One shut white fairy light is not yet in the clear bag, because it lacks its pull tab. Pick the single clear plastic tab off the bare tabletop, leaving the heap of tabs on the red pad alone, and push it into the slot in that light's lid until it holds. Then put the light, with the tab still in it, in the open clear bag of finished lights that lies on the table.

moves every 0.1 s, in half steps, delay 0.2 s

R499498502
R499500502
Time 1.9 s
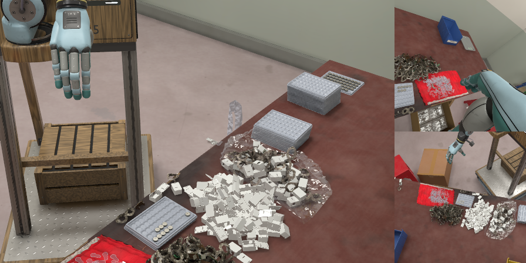C534 R443633496500600500511500401096t515488623i521606624m504606625r487607622l472604602e422538607

Re503492495
Re506484492
Re507474486
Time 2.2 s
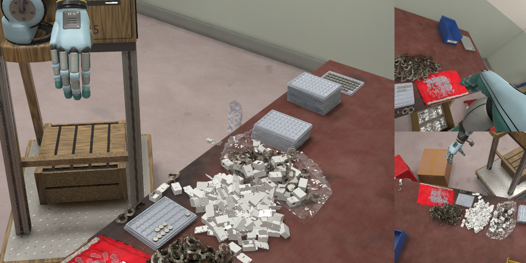C534 R443633496500600500511500401096t515488623i521606624m504606625r487607622l472604602e422538607

Re509468482
Re509464479
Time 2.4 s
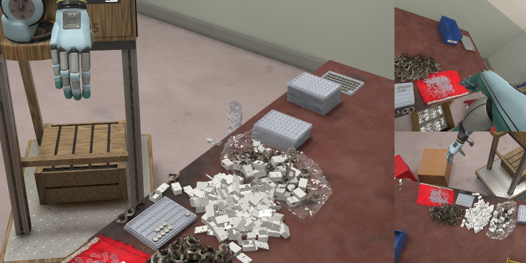C534 R443633496500600500511500401096t515488623i521606624m504606625r487607622l472604602e423537607

Re510462478
Re507464478
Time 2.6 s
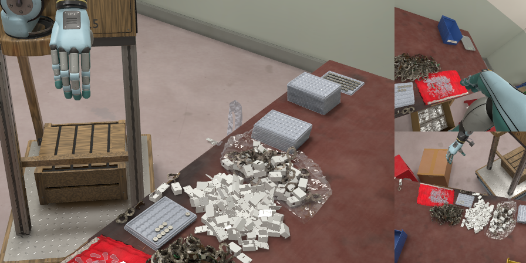C534 R443633496500600500511500401096t515488623i521606624m504606625r487607622l472604602e423535605

R499498502e506466480
Re504472483
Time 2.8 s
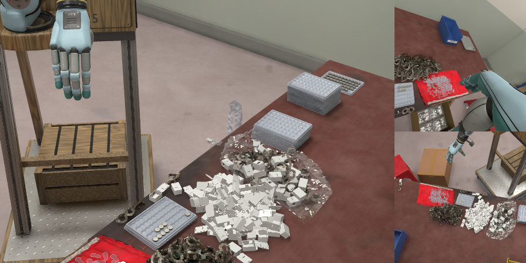C534 R443633496500600500511500401096t515488623i521606624m504606625r487607622l472604602e424531603

R499496502
hold
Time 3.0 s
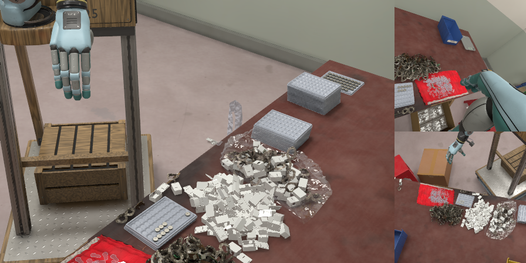C534 R443633496500600500511500401096t515488623i521606624m504606625r487607622l472604602e425528602

hold
hold
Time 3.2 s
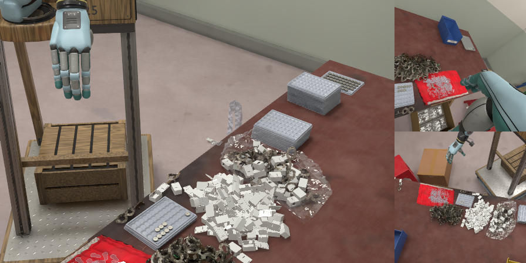C534 R443633496500600500511500401096t515488623i521606624m504606625r487607622l472604602e425526600

Rm500499500
Ri498500500m500485500r500492501l500499501
Ri496500500m500453485r500462496l502480507
Ri495500500m501444465r502437471l505448498
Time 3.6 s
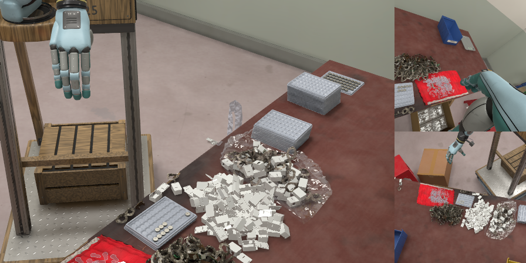C534 R443633496500600500511500401096t515488623i521606624m504606625r487607622l472604602e425526600

Rm502457453r502445450l507437472
Ri498500500m502481463r502472451l505457452
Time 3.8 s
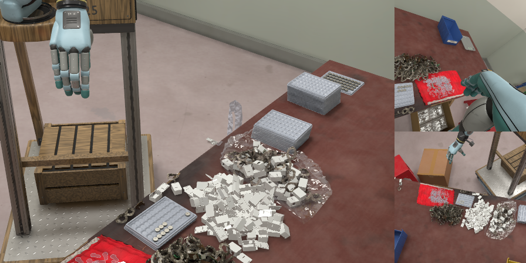C534 R443633496500600500511500401087t515488623i518605624m504574619r487583622l473593607e425526600

Rr501495472l503484462
Rl500501482
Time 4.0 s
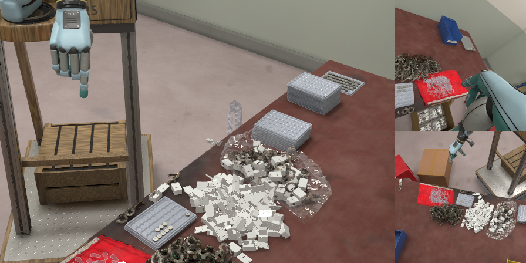C534 R443633496500600500511500401072t515488623i516604624m505546586r489541585l478544591e425526600

Rr500501497l500501495
R503504507499498497500t500503501i499497501r500500498l500501496
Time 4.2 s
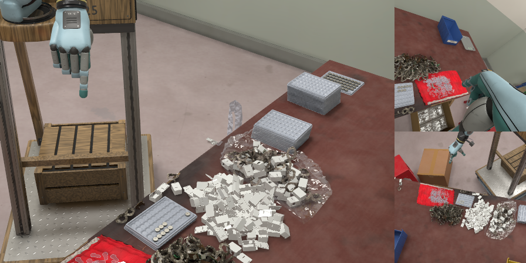C534 R443633496500600500511500401072t515488623i516605624m506544575r490540569l479538564e425526600

R507516514496492492500t500507501i499493501
R510524521493488488500t500510501i500490501
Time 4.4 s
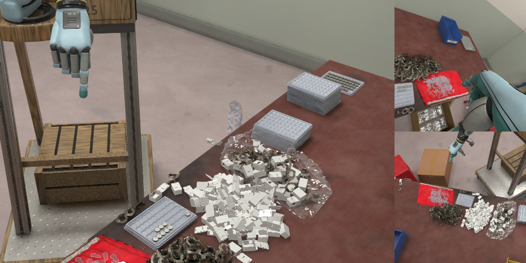C534 R443633496500600500511500401072t515488623i516605624m506543575r490541567l478539562e425526600

R510524521493488488500t500511501i500489501
R508522520493490488500t500510500i500490500
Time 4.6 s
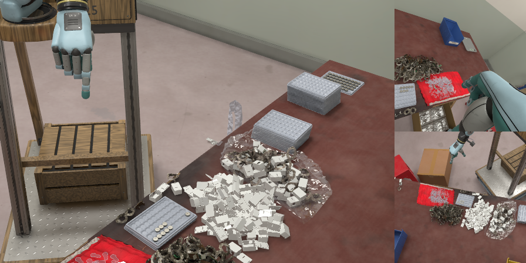C534 R444634497502600499514499401064t515493624i515600625m506543575r490540566l478539560e423526599

R510518518495490489500t500511500i500490500
R507518519495490489500t500511500i500489500
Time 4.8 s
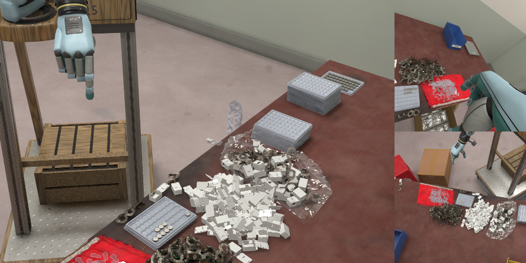C534 R445637498506600497517496402054t515499625i515593625m506543575r490540566l478539559e417524597

R510516518495488489500t500511500i500489500
R512522522493488488500t500511500i500489500
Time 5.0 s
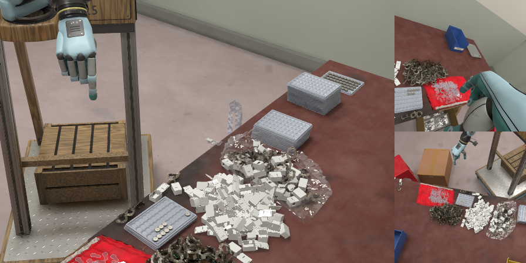C534 R446639500509600496520494402044t515506624i515587625m506543575r490540566l478539559e411523593

R515526524491486485500t500510500i500489500e452500454
R519530529490484482500t500509500i500489500e464504452
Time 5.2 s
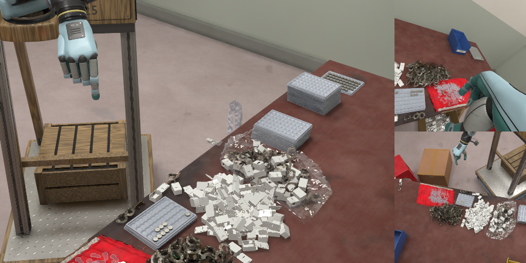C534 R447641501512599494523492403035t515512625i515580625m506543575r490540566l478539559e405522590

R521536533492480480500t500509500i500488500
R525546538489476476500t500510500i500494500
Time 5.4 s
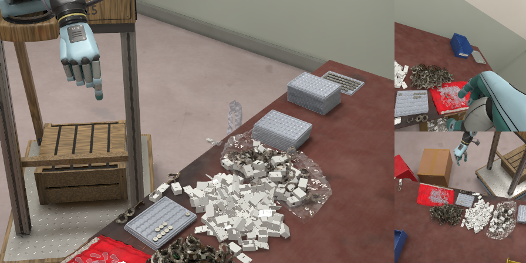C534 R448643503516598492526488404025t515518625i515573625m506543575r490540566l478539559e401522586

R528556545487472472500t500510500i500494500
R532560550487470470500t500502499i500496499
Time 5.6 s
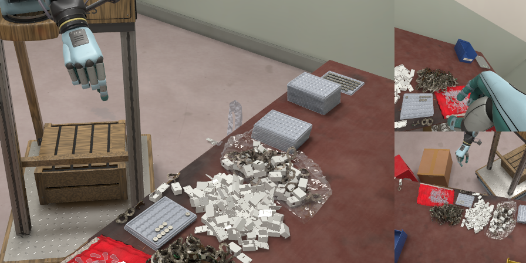C534 R450646506522597490531484406017t515523625i515566626m506543575r490540566l478539559e398523582

R533562551485468468500t500500499i500499500
R533562551485468468500t500501500i500499500
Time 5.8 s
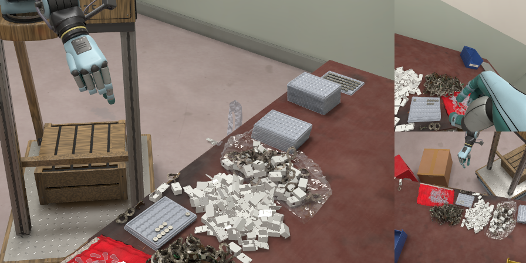C534 R453651509531594489537477410009t515529625i515564626m506543575r490540566l478539559e397525575

R532562550485470468500t500503500i500497500m500500499
R532562550485470468500t500508499i501492498m500500497r500500497l501500498e496600368
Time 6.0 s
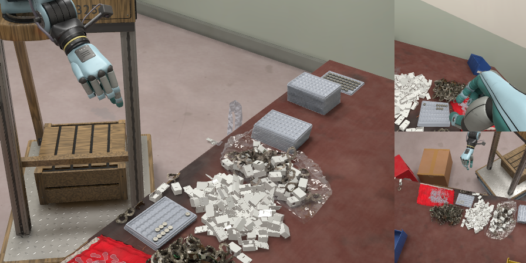C534 R457657513540591488543469415010t515528624i515563625m506543575r490540566l478539559e396529566

R533562548485470468500t500501500i500499500m500501500r501500500l501500500e493614369
R533562548485470468500i500502500m500500501r500500501
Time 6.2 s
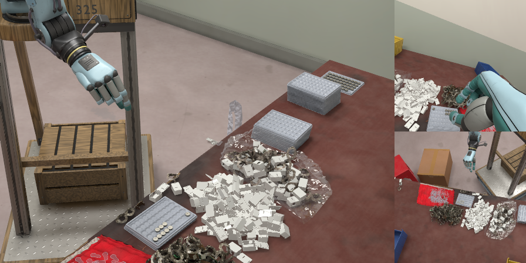C534 R460662518549586488548461421007t515531624i515561625m506543574r490540566l478539559e397536556

R533560548485470468500t500498501r500500501l500500501
R533560548484470470500
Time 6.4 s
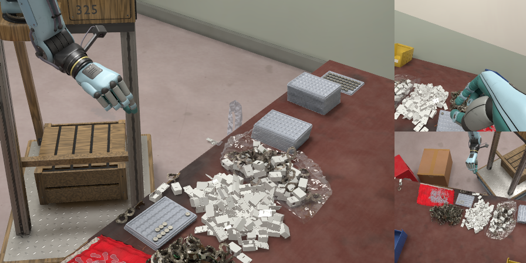C534 R463667522558581489551453428003t515533624i516559625m506544573r490540565l479539559e396545544

R535560549484470470500
R537560549485470468500
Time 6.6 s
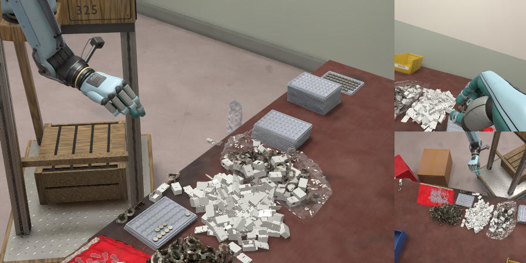C534 R466672526566575491552446435006t515531624i516561625m506543574r490540566l479539559e396556534

R537562549485470468500
R537562549485470468500
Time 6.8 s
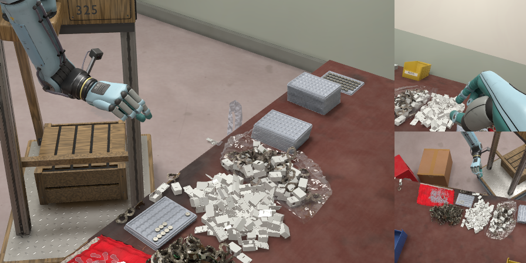C534 R470678530573568493553438442006t515532625i516561625m506543575r490540566l479539559e397568526

R541562551485472471500
R547566555490478479500
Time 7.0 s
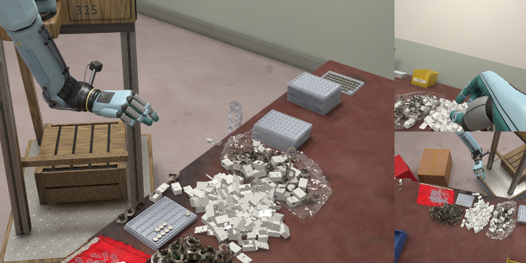C534 R473683534579561497551430450006t515532625i516561625m506543575r490540566l479539559e399580520

R555570562494486487500
R562574572497492493500
